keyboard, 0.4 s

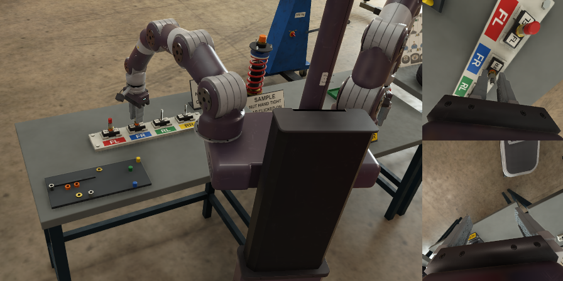R 606 784 1208, 0 100 0, -99 0 -12, 94. L -200 941 1353, 0 100 0, -74 0 67, 24. Base. Camera 1013, 6 60 80, 100 -9 0

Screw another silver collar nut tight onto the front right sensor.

L> q50
